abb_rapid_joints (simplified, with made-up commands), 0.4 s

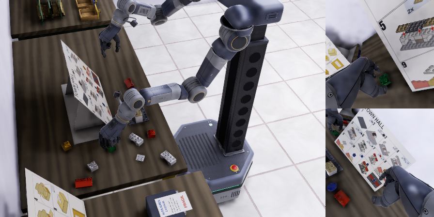R joints 43 48 -59 103 39 -85 13, 524 -161 184, 0 0 -100, 94 35 0, 35, tips 15 12 124, 15 81 126, 6 44 75, -9 40 66, -21 39 59. L joints -5 33 19 70 -12 -64 2, 623 279 38, 0 0 -100, -96 -27 0, 28, tips 15 -17 125, 15 -77 126, 6 -44 74, -10 -40 66, -22 -39 59. Torso joints 572. Base. Camera 732 1346 1243, -22 -69 -69, -96 29 1
T_ROB_R: MoveAbsJ [43.4,48.1,-59.2,103.1,39.4,-85.4,12.9], v10, fine, tool0;
T_ROB_R: g_MoveTo 34.9;
T_ROB_R: Set_thumb [15.0,12.3,124.5];
T_ROB_R: Set_index [14.9,80.9,125.6];
T_ROB_R: Set_middle [6.2,43.5,74.6];
T_ROB_R: Set_ring [-9.4,40.2,65.9];
T_ROB_R: Set_little [-21.0,39.2,59.3];
T_ROB_L: MoveAbsJ [-4.7,32.6,19.1,70.1,-11.6,-64.0,2.2], v10, fine, tool0;
T_ROB_L: g_MoveTo 28.0;
T_ROB_L: Set_thumb [15.0,-17.2,124.6];
T_ROB_L: Set_index [14.8,-76.7,125.6];
T_ROB_L: Set_middle [6.0,-43.6,74.4];
T_ROB_L: Set_ring [-10.1,-40.1,66.0];
T_ROB_L: Set_little [-21.5,-39.2,59.4];
Set_torso [571.7];
Set_base [0.0,0.0,0.0];

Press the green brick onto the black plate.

T_ROB_R: g_MoveTo 35.1;
T_ROB_R: Set_thumb [15.0,11.7,124.5];
T_ROB_R: Set_index [15.0,81.1,125.6];
T_ROB_R: Set_middle [5.7,43.5,74.3];
T_ROB_R: Set_ring [-9.4,40.2,66.0];
T_ROB_R: Set_little [-21.6,39.3,58.7];
T_ROB_L: MoveAbsJ [-4.5,31.9,19.2,67.9,-11.5,-61.1,2.5], v50, fine, tool0;
T_ROB_L: g_MoveTo 17.7;
T_ROB_L: Set_thumb [15.0,-23.9,124.6];
T_ROB_L: Set_index [14.9,-67.0,125.7];
T_ROB_L: Set_middle [5.7,-43.8,73.9];
T_ROB_L: Set_little [-21.7,-39.5,59.5];
Set_base [0.0,0.2,0.0];
